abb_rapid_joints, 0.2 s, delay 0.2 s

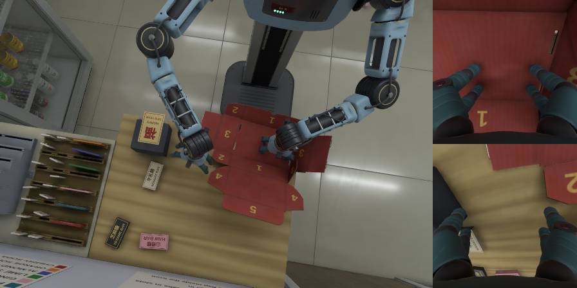R joints 77 37 -93 74 74 -81 -34, 562 -253 906, 6 -15 -99, 28 95 -13, 112, tips 18 -66 131, 19 66 131, -19 66 131, -19 -66 131. L joints 54 16 -70 81 54 -92 -38, 476 42 865, 1 0 -100, 11 99 0, 70, tips 19 43 129, 19 -43 129, -19 -43 129, -19 43 130. Torso joints 757. Base. Camera 714 -137 1919, -21 -4 -98, -16 99 0
T_ROB_R: MoveAbsJ [77.4,37.3,-92.5,74.5,73.8,-80.6,-34.1], vmax, fine, tool0;
T_ROB_R: g_MoveTo 111.7;
T_ROB_R: Set_thumb [18.0,-65.9,130.7];
T_ROB_R: Set_index [18.6,66.1,131.0];
T_ROB_R: Set_middle [-18.6,65.7,131.1];
T_ROB_R: Set_ring [-18.6,-66.3,131.3];
T_ROB_L: MoveAbsJ [53.5,16.4,-69.8,81.4,54.1,-91.7,-38.5], vmax, fine, tool0;
T_ROB_L: g_MoveTo 69.8;
T_ROB_L: Set_thumb [18.6,42.9,129.4];
T_ROB_L: Set_index [18.6,-43.1,129.2];
T_ROB_L: Set_middle [-18.6,-43.4,129.4];
T_ROB_L: Set_ring [-18.6,43.0,129.5];
Set_torso [757.1];
Set_base [0.0,0.0,0.0];

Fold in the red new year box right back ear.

T_ROB_R: MoveAbsJ [73.5,44.1,-90.2,84.6,79.0,-77.1,-28.6], vmax, fine, tool0;
T_ROB_R: Set_thumb [18.1,-65.9,130.7];
T_ROB_R: Set_index [18.6,65.4,131.9];
T_ROB_R: Set_middle [-18.6,66.2,131.7];
T_ROB_R: Set_ring [-18.6,-66.2,131.3];
T_ROB_L: MoveAbsJ [53.0,16.2,-70.2,80.4,53.8,-90.7,-38.9], vmax, fine, tool0;
T_ROB_L: g_MoveTo 70.1;
T_ROB_L: Set_thumb [18.6,42.5,129.1];
T_ROB_L: Set_index [18.6,-44.4,129.7];
T_ROB_L: Set_middle [-18.6,-43.2,129.2];
T_ROB_L: Set_ring [-18.6,41.3,130.0];
Set_torso [755.8];
Set_base [0.0,-0.1,0.0];
